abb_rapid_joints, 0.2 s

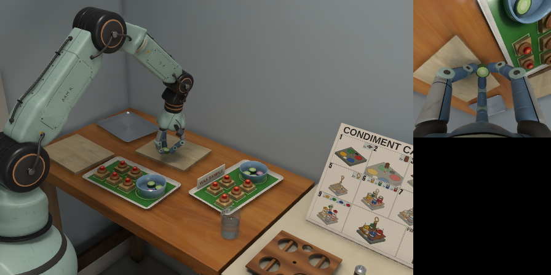R joints 4 32 93 11 51 -129, 498 -4 877, -7 15 -99, -45 88 16, 22, tips 0 -18 146, 17 10 146, -17 9 146. Torso joints 236. Base. Camera -535 -900 1663, 72 51 -48, 59 -81 3
MoveAbsJ [4.4,31.7,92.5,11.3,51.5,-129.1], vmax, fine, tool0;
g_MoveTo 21.9;
Set_thumb [0.0,-18.1,146.2];
Set_index [17.0,10.1,146.3];
Set_middle [-16.6,9.5,145.7];
Set_torso [236.4];
Set_base [0.0,0.0,0.0];

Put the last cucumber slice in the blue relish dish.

MoveAbsJ [8.1,29.0,98.9,15.0,53.8,-142.9], vmax, fine, tool0;
g_MoveTo 7.0;
Set_thumb [0.0,-9.7,142.6];
Set_index [5.5,3.7,140.7];
Set_middle [-7.1,4.1,140.8];
